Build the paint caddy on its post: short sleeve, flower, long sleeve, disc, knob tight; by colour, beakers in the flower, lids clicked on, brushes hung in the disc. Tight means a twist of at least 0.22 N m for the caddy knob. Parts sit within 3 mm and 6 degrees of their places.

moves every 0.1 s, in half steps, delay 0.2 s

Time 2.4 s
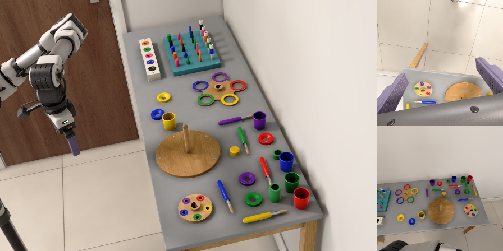C542 R390746512500600501446500584110e386709600

hold
B500499500
B501496500
B503493500
B504489500
B506485500
B507480500
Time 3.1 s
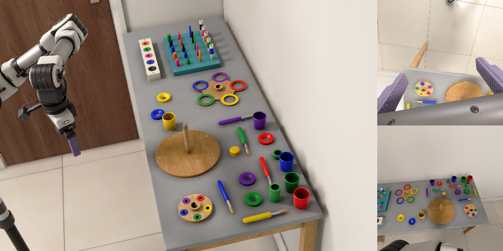C542 R391746511500600501446500584110e387709600

B508477501
B509474501
B510471501
B511468500
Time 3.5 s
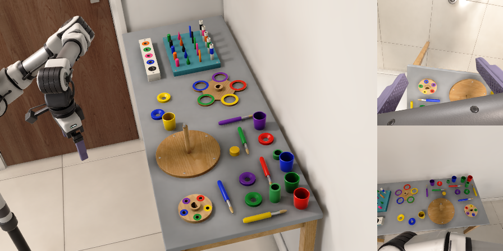C542 R397746507500600501446500584110e393709595

B512465500
B514462500
B515460501
B515458501
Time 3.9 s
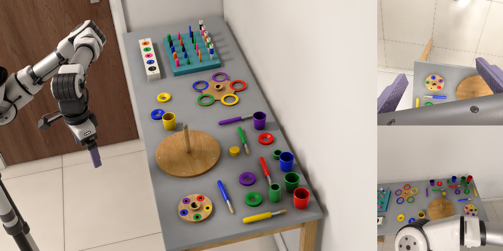C542 R408746498500600501446500584110e404709587

B515456501
B516455500
B516454501
B517453501
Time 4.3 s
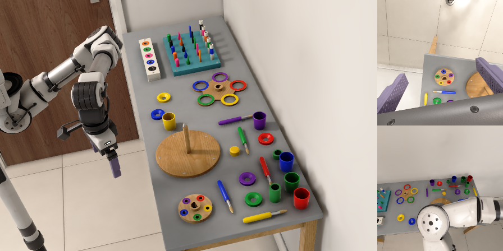C542 R423746488500600501446500584110e418709576

B517453501
B517453500
B516453500
B516453501
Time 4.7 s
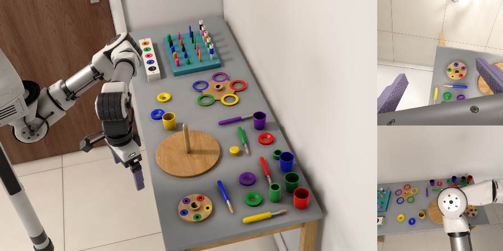C542 R439746476500600501445500584110e434709564

B516454501
B516455501
B516457501
B515459501
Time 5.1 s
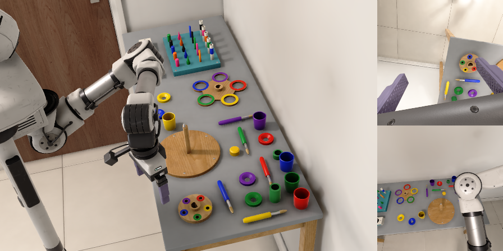C542 R453746465500600501445500584110e450709552

B514461500
B513463500
B512466500
B511469501
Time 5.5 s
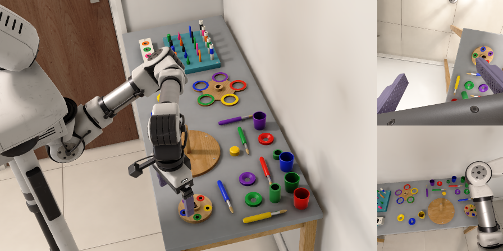C542 R470746453500600501445500584110e465709541

B510472501
B509475501
B507478500
B506482500
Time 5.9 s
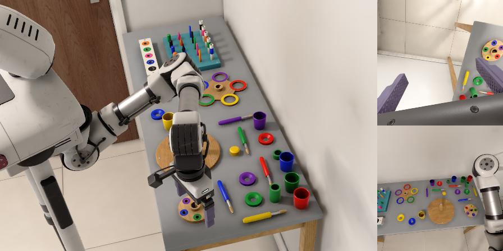C542 R481746445500600501445500583110e476709533

B505485500
B504489500
B502493500
hold
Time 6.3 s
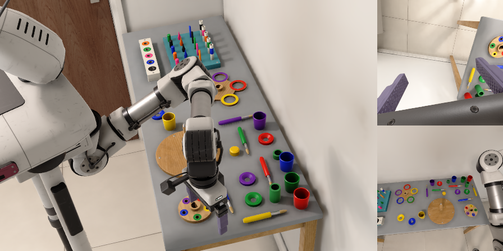C542 R488746440500600501445500583110e482709528

hold
hold
hold
hold
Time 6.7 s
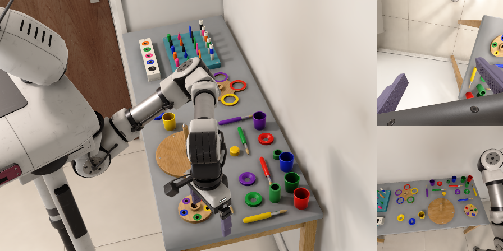C542 R489746439500600501445500583110e484709527

R506508515500496502500
R515516535497490504500
R526530560495480505500
R533538577493472507500
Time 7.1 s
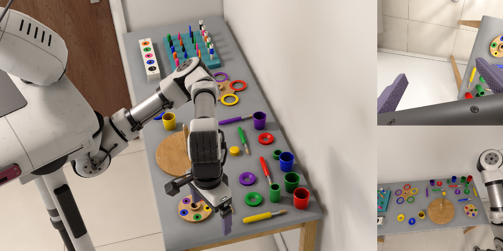C542 R490747440499600500443499582110e484709528

R541546595491464509500
R546550604490460511460
R548552606488456510460
R548550606487454508460
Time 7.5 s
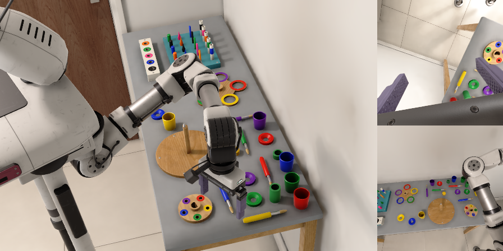C542 R497755457495600494427500569110e480716544

R548550606487452508460
R550552604485452508466
R552552602483450506500
R552552604483448504500
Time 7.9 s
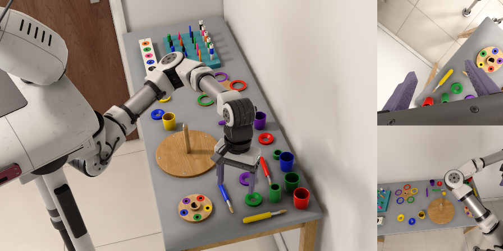C542 R507766479492598482409500541070e469728564

R552550604483446504500
R554552605482448501500
R554556603482448499500
R554558603482448497500
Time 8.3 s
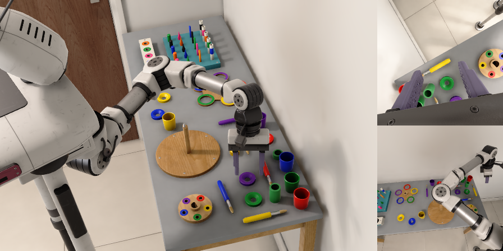C542 R517775497497595470400500510058e455739577

R552558604482448495500
R550558606483448493500
R550558606485448492500
R549558608485450492500
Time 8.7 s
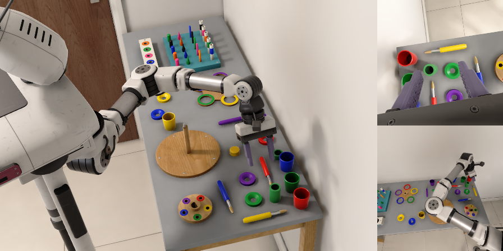C542 R528787519511590458404499473058e442751584

R547558610487452490500
R547558612487454490500
R547556610490458488500
R547558608492460489500
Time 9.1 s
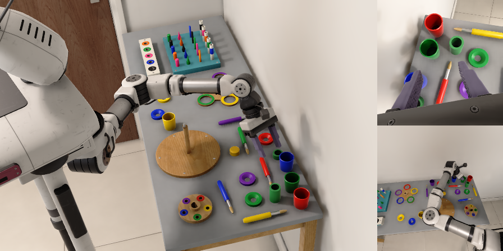C542 R538799541531584456419499441058e432762587

R541554597493466489500
R533548579495472491500
R520544547499484496500
R509538520500492498500
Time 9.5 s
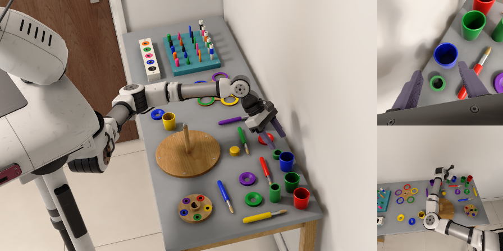C542 R548812565550578462440500420058e428771586

R504524503
hold
hold
hold
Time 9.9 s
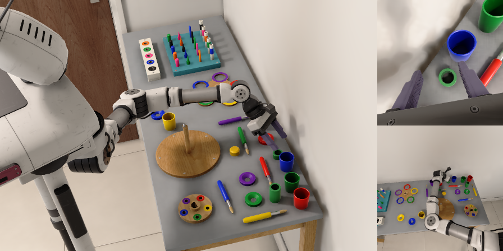C542 R550819569554577465445500416058e428775585

R497516495500502500500
R493536491
R493552491
R497554495
R498548498
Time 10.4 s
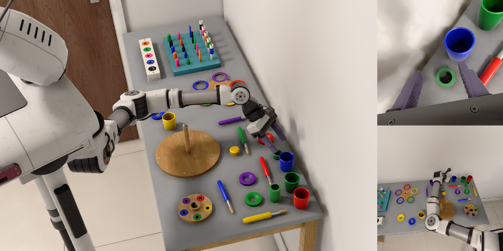C542 R550822568553577464444500417058e427777585

R500536500
R500520500
hold
hold
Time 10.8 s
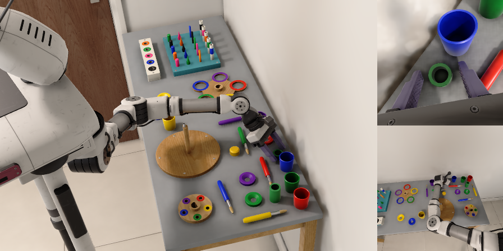C542 R549831568554577464444500417058e427781583

R500500500500500500469
hold
hold
hold
hold
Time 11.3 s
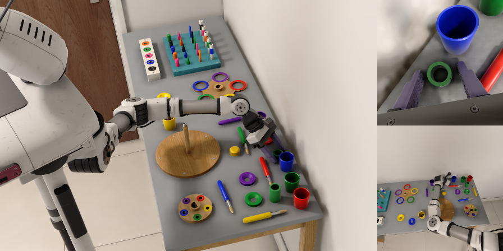C542 R549832567553577464444500417048e427782583

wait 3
R498482500
R490462501
R461444505
R432440507
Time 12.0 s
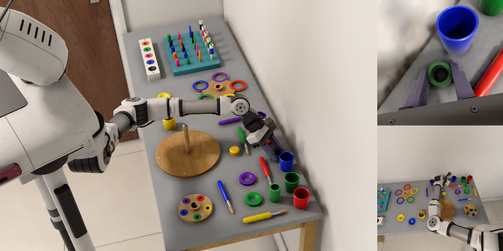C542 R549831567554577464444500417035e427781583

R414436510
R406436509
R403436512
R403436514
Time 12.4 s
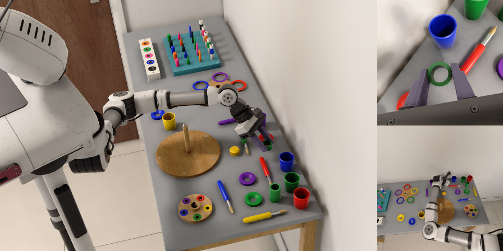C542 R537819569554577465445501417035e415777587

R404436519e411486497
R402438520
R400444518
R397448516
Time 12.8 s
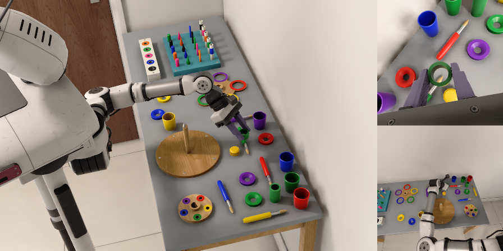C542 R518806572554577465445501417035e396772588

R395452515
R391458513
R391460513
R393464511
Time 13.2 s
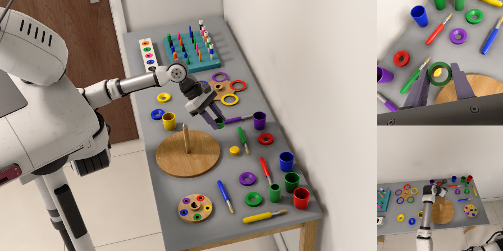C542 R499797575554577465445500417035e377770584

R404470510
R420484509
R453506505
R482524501
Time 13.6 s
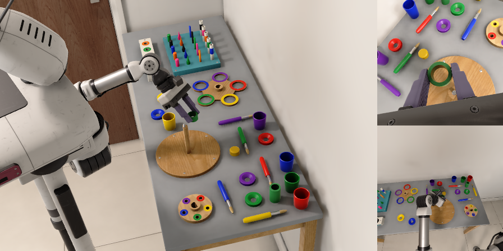C542 R475788578554577465445500417035e359769576

R498522500
R500510500
hold
hold
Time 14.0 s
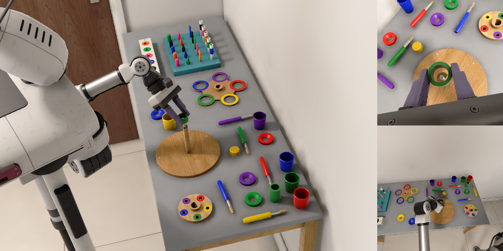C542 R469791578553577464444500417035e354771572

R499516504500498500500
R499530504500498502500
R499534504
R500532500
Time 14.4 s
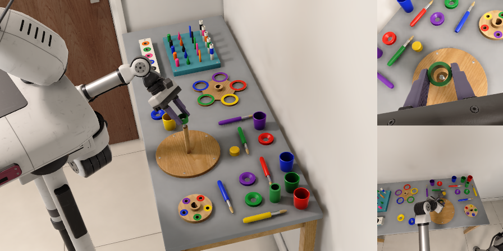C542 R469792578553577464445500417035e354771572

R500530500
R500532500
R500548500
R500568500
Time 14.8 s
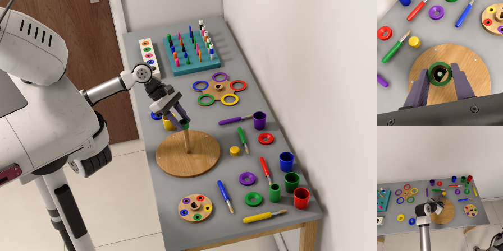C542 R469799579553577464445499416035e354775570

R500582500
R500586500
R500584500
R500576500502500500500
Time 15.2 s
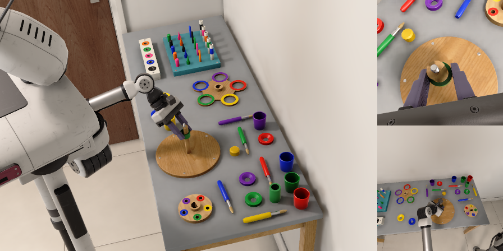C542 R469812579553577464445499416035e354781567

R500556500
R498538500
R498518500
R500506500
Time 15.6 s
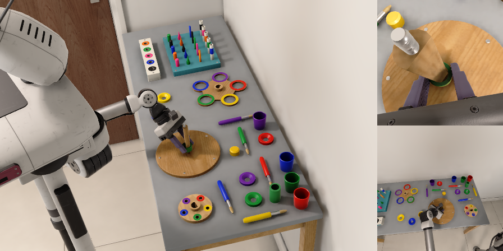C542 R469827579553577465445500417035e354787564

hold
hold
R500500500500500500515
hold
hold
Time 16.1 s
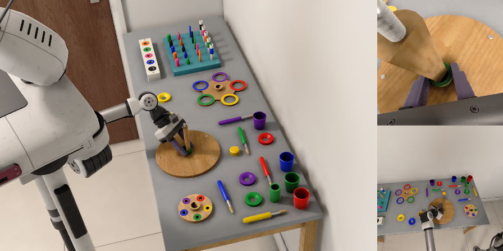C542 R469830579553577465445500416035e354788564

hold
hold
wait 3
R489484507e495498495
R477468517500498500500
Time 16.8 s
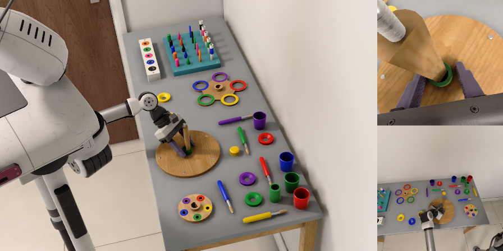C542 R469830579553577465445500416050e354788564

R465452535500490500500
R462446553500480500500
R476450585500466502500
R498460613500454502506
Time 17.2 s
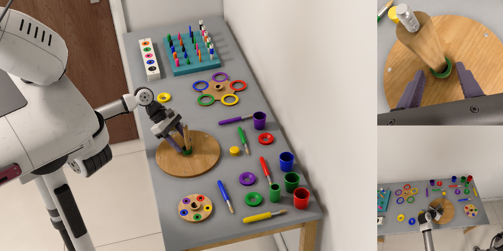C542 R466825581553577465446500416050e352786562

R526474627501446504500
R548482628501442504500
R563488628501438504500
R567490627502434502500e563478553
